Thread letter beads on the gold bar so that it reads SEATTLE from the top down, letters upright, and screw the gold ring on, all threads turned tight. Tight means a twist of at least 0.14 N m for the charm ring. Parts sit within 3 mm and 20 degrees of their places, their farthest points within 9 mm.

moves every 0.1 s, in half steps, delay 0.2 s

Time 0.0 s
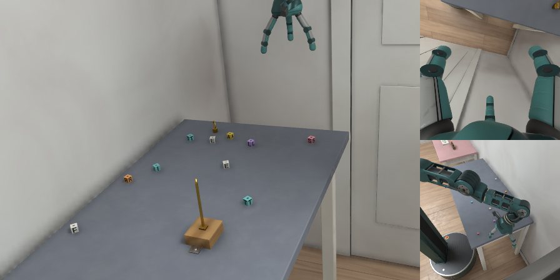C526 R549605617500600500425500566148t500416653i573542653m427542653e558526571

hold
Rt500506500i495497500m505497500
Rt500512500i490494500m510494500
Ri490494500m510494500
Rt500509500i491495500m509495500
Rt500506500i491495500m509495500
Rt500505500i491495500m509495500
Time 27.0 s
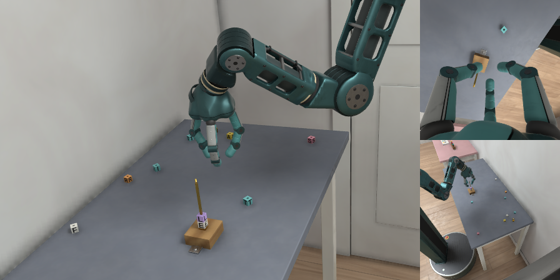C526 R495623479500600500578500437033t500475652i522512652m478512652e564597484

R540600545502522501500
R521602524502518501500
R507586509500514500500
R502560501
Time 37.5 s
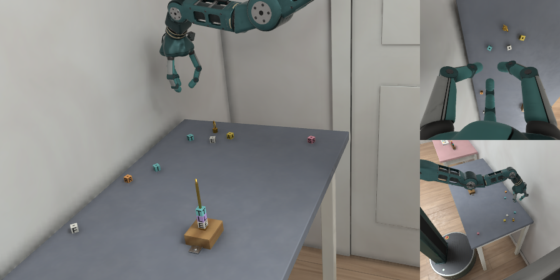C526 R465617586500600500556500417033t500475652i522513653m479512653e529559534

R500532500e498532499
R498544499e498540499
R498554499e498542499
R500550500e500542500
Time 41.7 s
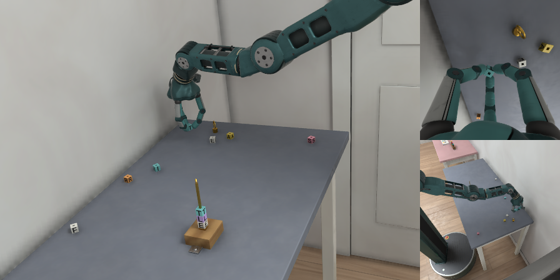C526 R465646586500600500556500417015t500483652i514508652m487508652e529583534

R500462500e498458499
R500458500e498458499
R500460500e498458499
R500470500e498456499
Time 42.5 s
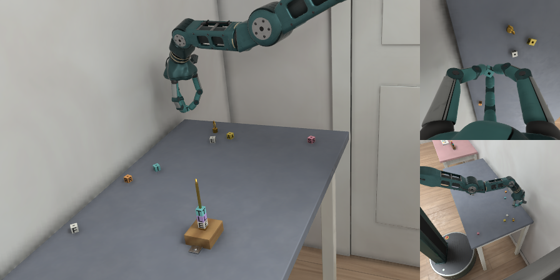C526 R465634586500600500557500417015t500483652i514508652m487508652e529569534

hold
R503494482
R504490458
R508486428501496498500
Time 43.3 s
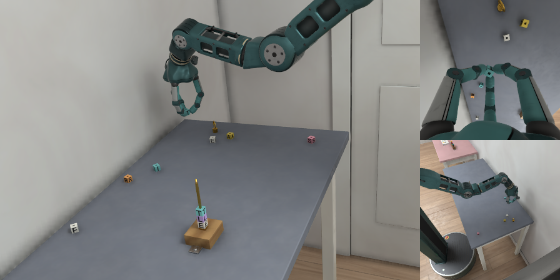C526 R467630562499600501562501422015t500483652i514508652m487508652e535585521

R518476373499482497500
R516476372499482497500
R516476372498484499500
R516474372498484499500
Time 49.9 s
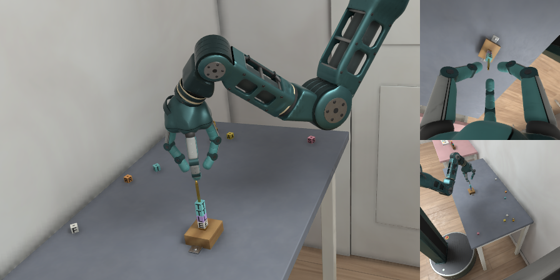C526 R480616467500600500589500454034t500475653i522513653m478513653e545597476

R515522627500550500500
R516530630500558500500
R516532630503560499500
R517532628503560499500
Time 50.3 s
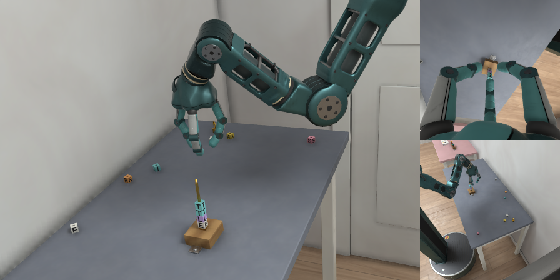C526 R483619493500600499568500426034t500475653i522513653m478513653e548600487

R515530627502560501500
R514530629502560501500
R514530629503558499500
R515530627503558499500
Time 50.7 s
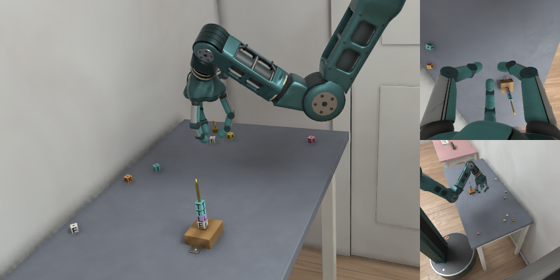C526 R487625517500600499534500406034t500475653i522513653m478513653e549601497

R517530628502560501500
R517530628502560501500
R514530629500560500500
R515534627500558500500
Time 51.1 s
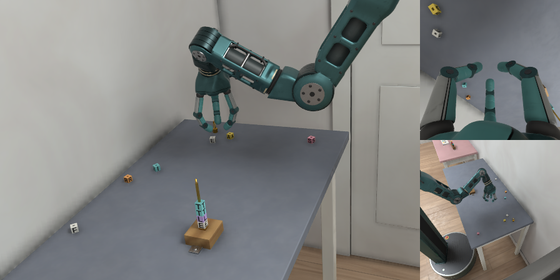C526 R491632545500600500490500400034t500475653i522513653m478513653e546598508

R513538626502558501500
R512548609503546499500
R510560586503530499500
R507560552502516501500
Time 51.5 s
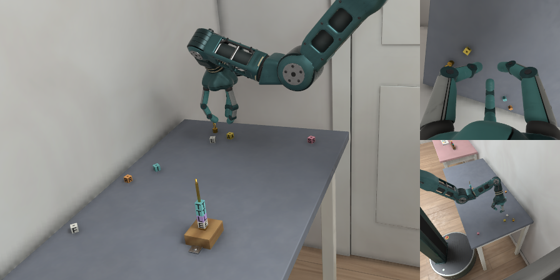C526 R494641574500600499447500415034t500475653i522513653m478513653e540588524

R502548522
R500530504
hold
R499502497
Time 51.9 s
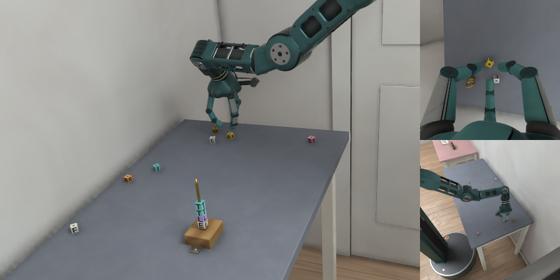C526 R496651582500600499441500419034t500475653i522513653m478513653e538583529

hold
Rt500502500i499499500m501499500
R498508499t500505500i495497500m505497500
R498520499t500505500
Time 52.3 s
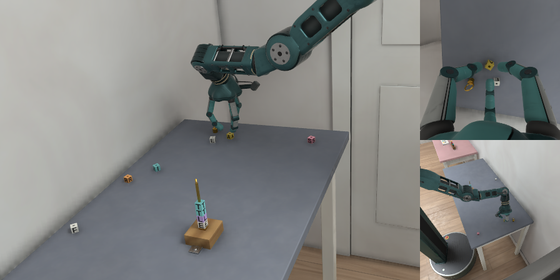C526 R496652581500600500441500419034t500475653i522513653m478513653e538583529

R498526499t500505500i495497500m505497500
R500526500t500505500i495497500m505497500
R500520500t500505500i495497500m505497500
R500514500500502500500t500505500i495497500m505497500
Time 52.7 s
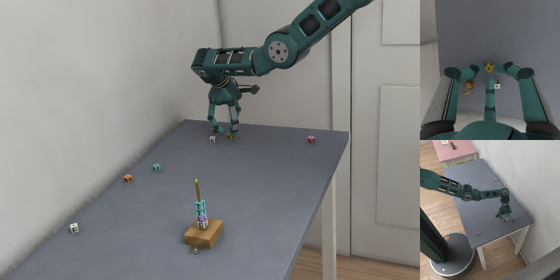C526 R495656581500600500441500419022t500480653i517510653m483510653e536581530

R500510500t500501499i498499499m502499499
Rt500504498i494497497m505497497
Rt500505497i492496495m507496496
Ri493496496
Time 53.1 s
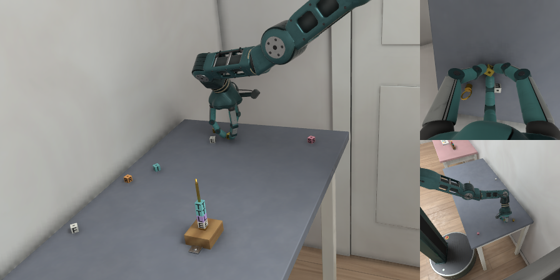C526 R495658581500600500440500420016t500483653i514508653m486508653e535579531

Rt500504498
hold
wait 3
R499484497
R498464488500496500500
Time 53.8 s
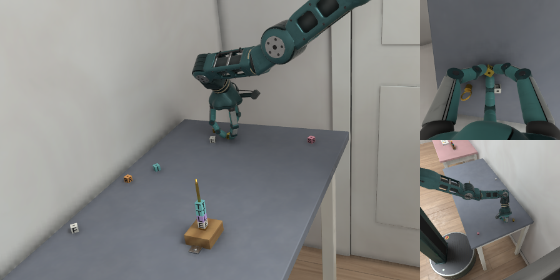C526 R495658581500600500440500420015t500484652i514508652m486508652e535579531

R496450464500486500500
R495448438500476500500
R493450413500464500500
R488452391500452500500
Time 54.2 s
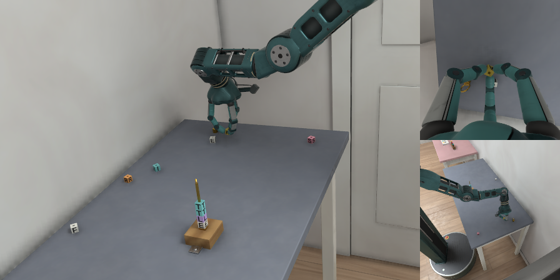C526 R494649575500600500448500414015t500484652i514508652m486508652e541588523

R486454377499444497500
R486454371499440497500
R486454371498440499500
R485456373498442499500
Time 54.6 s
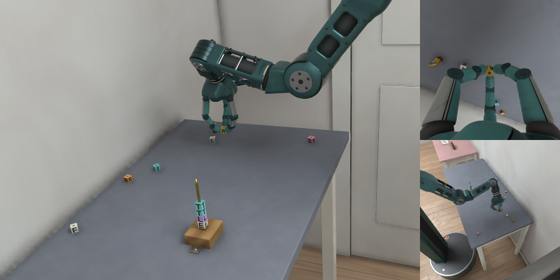C526 R491640553500600501479501402015t500484652i514508652m486508652e547598508

R485456373498442499500
R485456373498442499500
R485456373498440499500
R485456373498440499500
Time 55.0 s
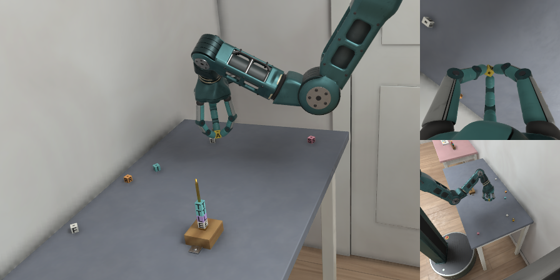C526 R487629523500600501527501404015t500484652i514508652m486508652e551602497

R485456375498442499500
R485456375498442499500
R485460373498442499500
R483464372497442501500
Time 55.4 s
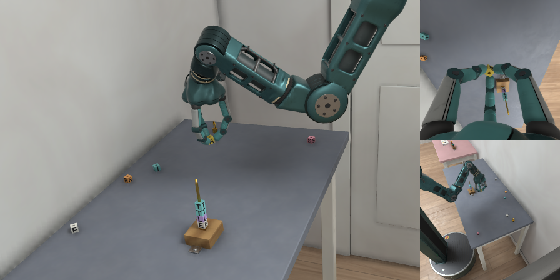C526 R484621499500600501561500421015t500484652i514508652m486508652e549601487

R485476375498448499500
R484488385498456499500
R489500407498470499500t500503499i494497498m506497497
R494506437497486501500t500504499m507497497
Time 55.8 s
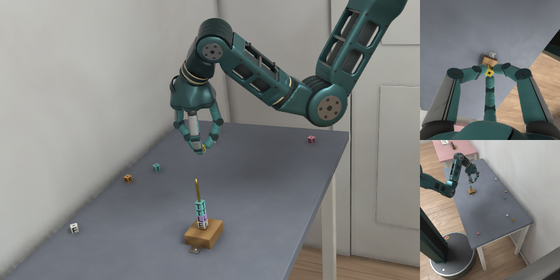C526 R481615472501600501587500451015t500484652i514508652m486508652e545597477

R497504466t500503499m506497497
R499502487t500502499i495497498m505498498
Rm505498498
Rm505498498
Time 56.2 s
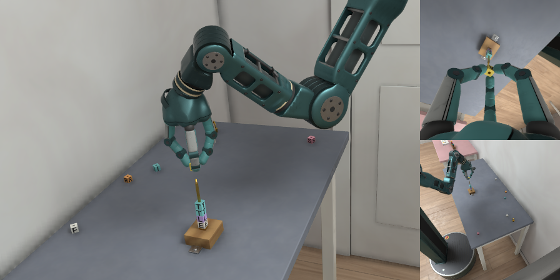C526 R479615460500600500592500460016t500484652i514508653m486508652e545596473

Rt500503499m505498498
R499504502
R499512502500498500500
R500518500
